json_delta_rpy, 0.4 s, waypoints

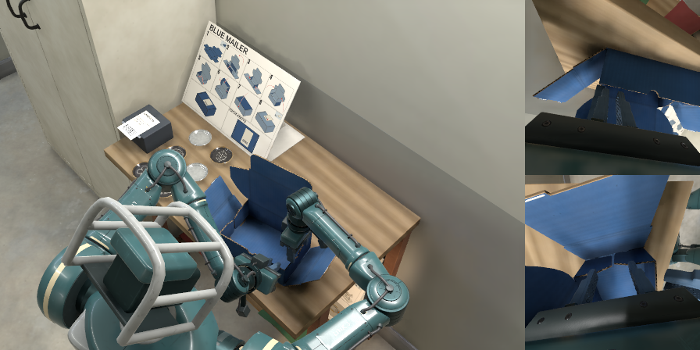R 478 -92 83, 2 1 -100, -100 8 -2, 55. L 394 -61 101, 78 -8 -63, 8 100 -2, 14. Base. Camera -268 -408 1340, 56 32 -76, 49 -87 0

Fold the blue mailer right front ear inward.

{"right": {"position": {"x": -3.3, "y": 0.0, "z": -13.9}, "rotation": {"roll": -0.2, "pitch": 0.7, "yaw": 0.1}, "grip": 0.51}, "left": {"position": {"x": -8.3, "y": 65.7, "z": 11.4}, "rotation": {"roll": -2.9, "pitch": 16.8, "yaw": -3.3}, "grip": 0.55}, "base": {"forward": 0.1, "left": 0.1, "turn_left": 0.0}}
